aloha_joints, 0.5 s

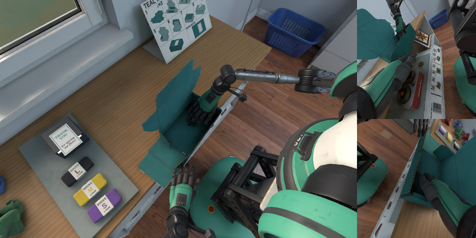R joints 25 38 -40 106 57 -76 -40, 397 -121 787, -1 -21 -98, 17 96 -21, 32, tips 55 104 74, 27 143 96, 4 158 96, -18 147 96, -40 123 85. L joints -43 44 11 125 83 -47 -66, 258 229 767, 9 -15 -98, -48 86 -18, 30, tips 55 -104 74, 27 -144 97, 5 -153 102, -17 -144 97, -40 -123 85. Torso joints 283. Base. Camera 248 317 1545, 27 -37 -89, -77 -64 3
[-0.745, 0.776, 0.194, 2.174, 1.441, -0.826, -1.158, 0.31, 0.055, -0.104, 0.074, 0.027, -0.144, 0.097, 0.005, -0.153, 0.102, -0.017, -0.144, 0.097, -0.040, -0.123, 0.085, 0.435, 0.659, -0.690, 1.858, 0.990, -1.332, -0.706, 0.33, 0.055, 0.104, 0.074, 0.027, 0.143, 0.096, 0.004, 0.158, 0.096, -0.018, 0.147, 0.096, -0.040, 0.123, 0.085, 0.283, 0.000, 0.000, 0.000]

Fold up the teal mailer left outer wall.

[-0.082, 0.813, -0.196, 1.818, 1.569, -1.101, -1.314, 0.31, 0.055, -0.104, 0.074, 0.027, -0.144, 0.097, 0.005, -0.153, 0.102, -0.017, -0.145, 0.098, -0.040, -0.123, 0.085, 0.481, 0.622, -0.754, 1.801, 0.913, -1.412, -0.659, 0.18, 0.055, 0.104, 0.074, 0.027, 0.142, 0.098, 0.003, 0.128, 0.122, -0.018, 0.147, 0.096, -0.040, 0.122, 0.086, 0.282, 0.000, 0.000, 0.000]
